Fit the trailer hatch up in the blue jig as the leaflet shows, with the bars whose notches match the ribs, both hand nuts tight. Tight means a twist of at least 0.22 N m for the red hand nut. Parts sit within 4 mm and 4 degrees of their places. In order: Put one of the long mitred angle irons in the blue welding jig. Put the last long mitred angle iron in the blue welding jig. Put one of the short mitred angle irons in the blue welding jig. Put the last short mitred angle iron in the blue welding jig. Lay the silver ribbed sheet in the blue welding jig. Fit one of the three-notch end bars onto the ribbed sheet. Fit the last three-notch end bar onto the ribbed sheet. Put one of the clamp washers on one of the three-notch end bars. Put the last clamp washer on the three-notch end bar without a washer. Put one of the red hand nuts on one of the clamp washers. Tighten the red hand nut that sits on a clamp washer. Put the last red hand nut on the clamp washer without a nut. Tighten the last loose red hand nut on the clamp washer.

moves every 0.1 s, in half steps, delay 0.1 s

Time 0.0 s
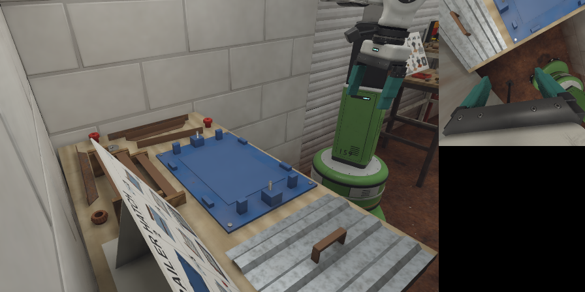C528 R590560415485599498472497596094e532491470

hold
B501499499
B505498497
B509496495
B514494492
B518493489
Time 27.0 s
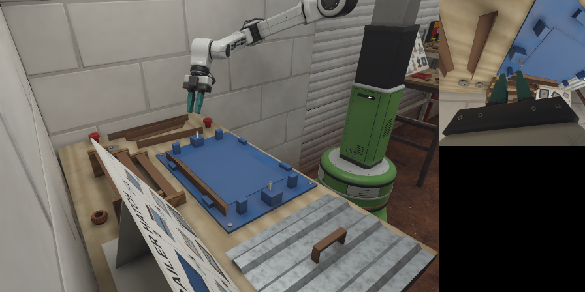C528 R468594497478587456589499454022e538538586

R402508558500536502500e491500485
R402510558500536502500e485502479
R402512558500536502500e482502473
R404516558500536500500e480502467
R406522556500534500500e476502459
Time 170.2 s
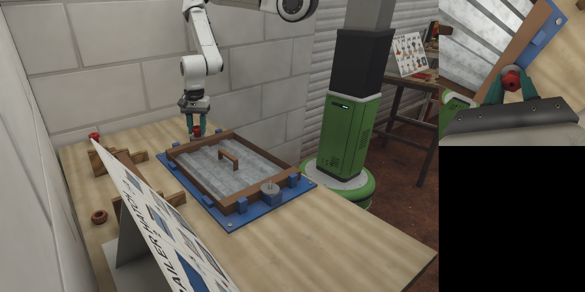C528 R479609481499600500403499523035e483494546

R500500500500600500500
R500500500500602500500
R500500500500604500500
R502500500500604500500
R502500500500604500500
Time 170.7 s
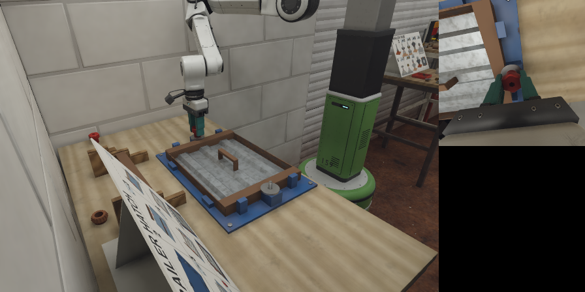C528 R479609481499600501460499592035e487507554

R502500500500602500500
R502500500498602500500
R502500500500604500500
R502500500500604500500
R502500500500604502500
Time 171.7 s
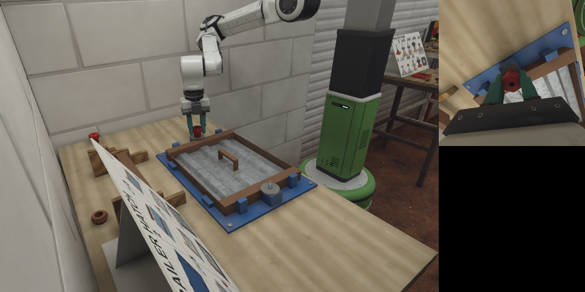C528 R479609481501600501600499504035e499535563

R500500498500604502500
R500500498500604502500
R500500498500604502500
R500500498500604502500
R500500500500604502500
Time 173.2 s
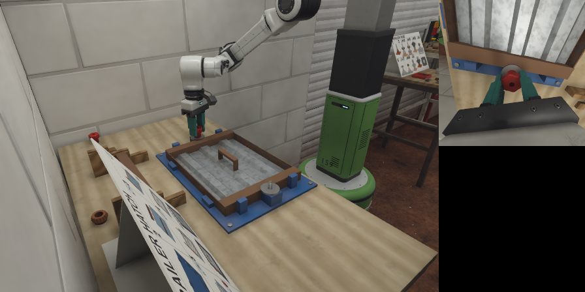C528 R479610481500600500439500421035e512558560

hold
R500498500500504500515
hold
hold
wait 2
R500500500
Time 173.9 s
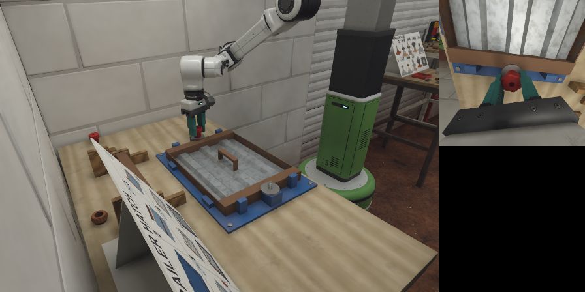C528 R479609481500600500437500423045e512559560

hold
hold
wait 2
R500490500
R500478500e492484506
R498458502e473454512
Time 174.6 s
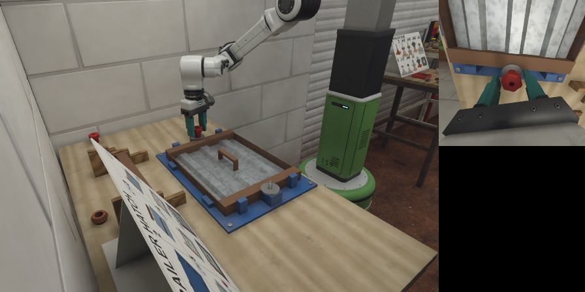C528 R479608481500600500436500423050e511558560

R490444503500500502497e465440514
R459440508502492504500e462442506
R427444512506484506500e458444495
R407456516507478510500e460446492
R399470520507474512500
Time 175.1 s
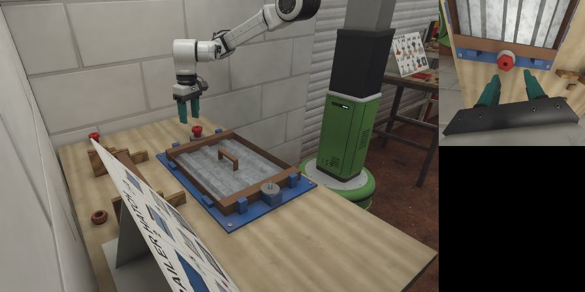C528 R468594483496600502442499418047e501542561

R395480520507474512500
R393486520507474514500
R393490520507474516500e477466487
R393494518505474516500e479468487
R391496517505474516500e481472487
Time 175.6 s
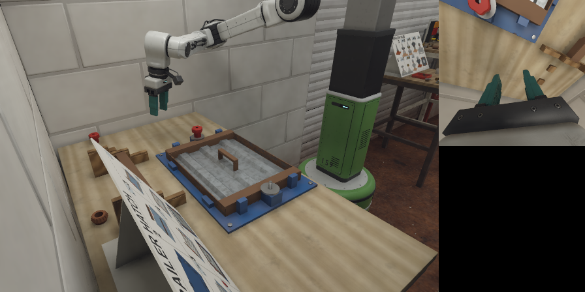C528 R439590489483598506464500407047e494532558

R391500517505472516500
R393502520503472516500
R393506518503474516500
R393508518501474516500e483494475
R393512516501474518500e482498471
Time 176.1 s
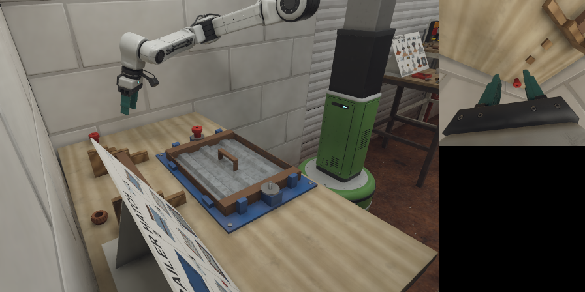C528 R410590493468595503488500401047e489529552

R395516518501474518500e482502467
R397524516499474516500e482508461
R399532514499472516500e481516451
R405542512499474518500e481520445
R427556510497482514500
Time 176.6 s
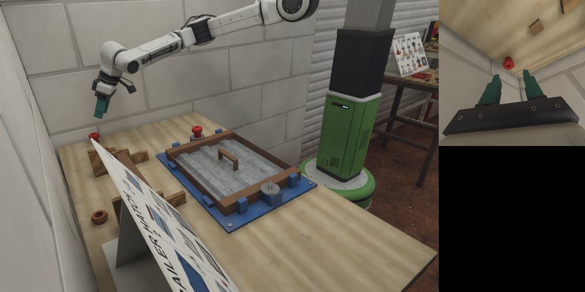C528 R382596498456589494513500401047e483531539

R453564507498488508500
R478552505500494504500
R494534502
hold
R502506498
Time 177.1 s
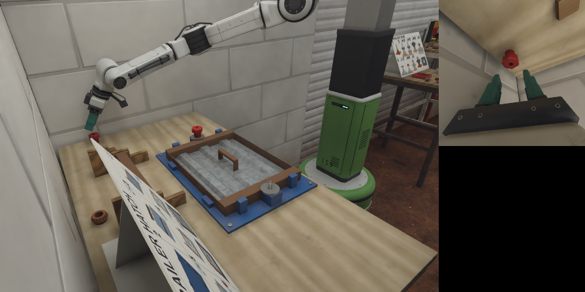C528 R373608499452587489521500402047e481536530

hold
hold
hold
R500506500
R500512500
R500522498500498500500
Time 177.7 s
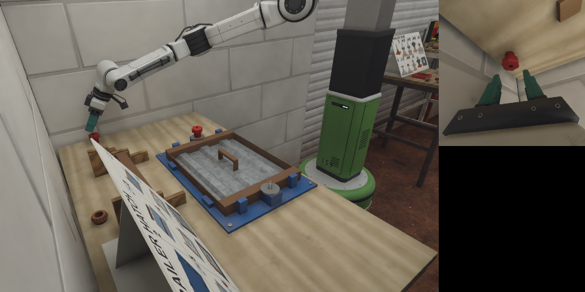C528 R373610499451587489521500402047e481537529

R500528498
R500534498500498502500
R500532498
R500526500
R500514500
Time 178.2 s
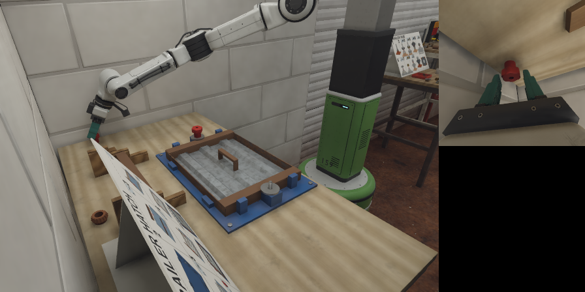C528 R373618499451586489522500402047e482542524

R502508500
R500502502
hold
R500498500500500500460
R500498500500500500460
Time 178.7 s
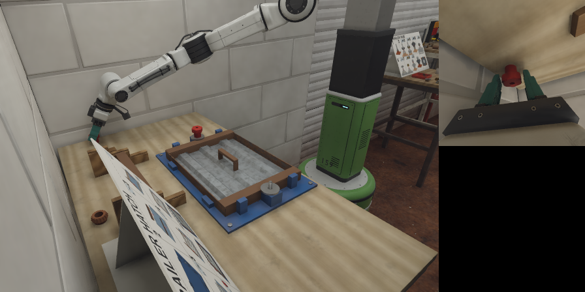C528 R373619499451586489522500402047e482542523

R500498500500500500460
hold
R500500500500500500460
R500500502500500500464
hold
R502500500
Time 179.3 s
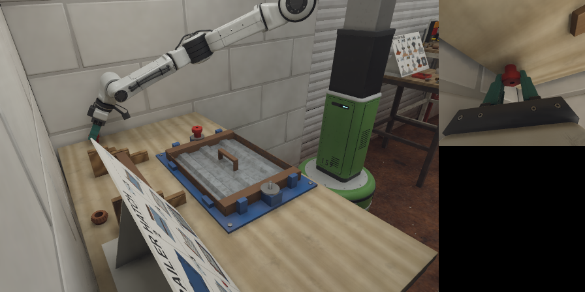C528 R373619499451586489522500402035e482542523

hold
hold
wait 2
R500490500
R500480500
R500464500e497476524
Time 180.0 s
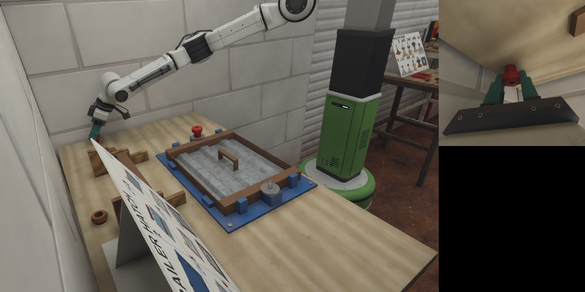C528 R373618499451586489522500402035e482541524

R502456500
R500460502
R500474500
R500486500
hold
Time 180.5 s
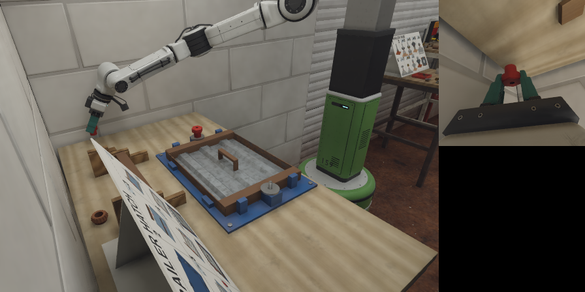C528 R373609499451586489522500402035e481537530

hold
hold
hold
R506486496
R515470491
R535454478500498500500
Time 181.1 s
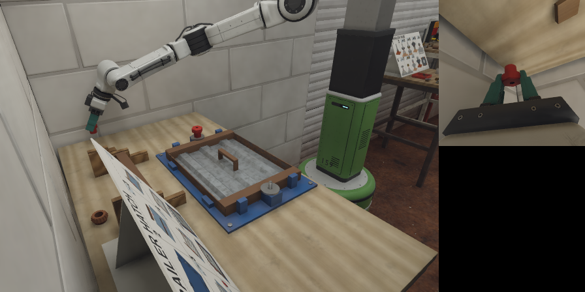C528 R374606498451586489522500402035e482536533

R556446465500496500500e516480565
R571448456500494500500e520482563
R581458451500492500500e519490553
R587470445500490498500e521496545
R589474445500490498500e518498535
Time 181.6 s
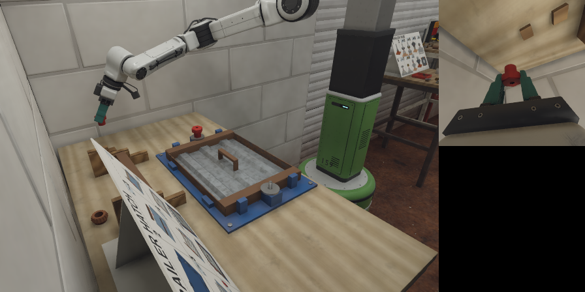C528 R393594486451586486528500404035e488533548

R589476445500490500500e516502527
R590480443500490500500e515506521
R590484441500492500500e511510513
R592486443500492500500e508508508
R592488443500490498500e504508502
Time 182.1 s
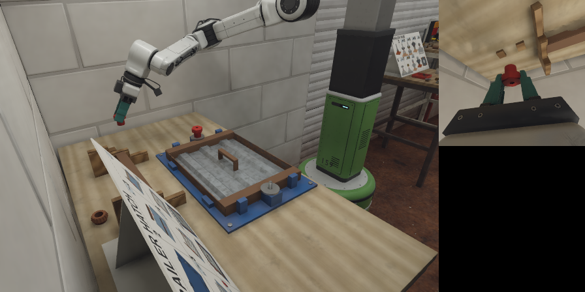C528 R417589471452586482535501406035e491534553

R592490443500490498500e502510496
R592492441500490500500e499512490
R592494441498492500500e497512486
R592494441498492500500e493514480
R592494443500490500500e492516473
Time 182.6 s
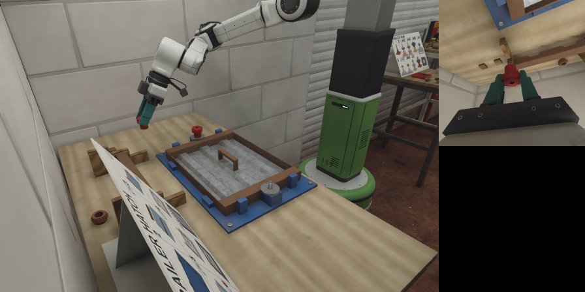C528 R442587455454586478543500410035e491537551

R592496443500490500500e488516467
R590496443500492500500
R590498443500492500500
R592498443500490498500e485518447
R592500443500490500500e484516441
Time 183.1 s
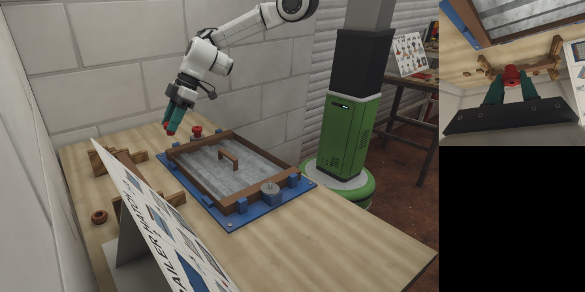C528 R466586439456586474551500414035e487543540

R591500445500492500500e486520435
R591502445500492500500e488522427
R592502443500490500500e491522421
R592504443500490500500e493524415
R590504443500492500500e497524412
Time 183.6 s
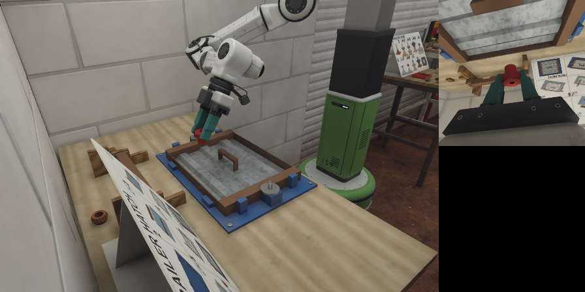C528 R491587424458586470558500418035e484548520

R590506443500492500500e504524408
R592508443500490500500e512524407
R591512445500490500500e518524407
R591514445500492500500e524524405
R589520445498492500500e530524408
